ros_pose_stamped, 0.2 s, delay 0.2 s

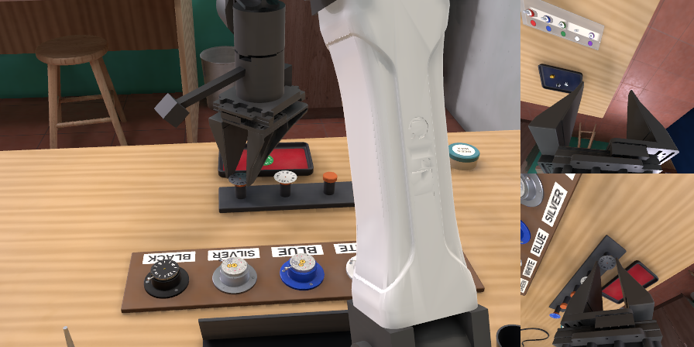R 413 -218 843, 0 0 -100, 70 72 0, 28. L 395 296 913, 3 0 -100, -4 100 0, 75. Camera -127 -162 1194, 83 -12 -54, -15 -99 -1
right_pose: {position: {x: 0.4131, y: -0.2180, z: 0.8433}, orientation: {x: -0.375, y: -0.927, z: 0.002, w: 0.000}}
right_gripper: {position: 0.0284}
left_pose: {position: {x: 0.3950, y: 0.2958, z: 0.9134}, orientation: {x: -0.019, y: 1.000, z: -0.002, w: 0.013}}
left_gripper: {position: 0.0750}

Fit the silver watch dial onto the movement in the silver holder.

right_pose: {position: {x: 0.4117, y: -0.2177, z: 0.8460}, orientation: {x: -0.383, y: -0.924, z: 0.003, w: 0.003}}
right_gripper: {position: 0.0259}
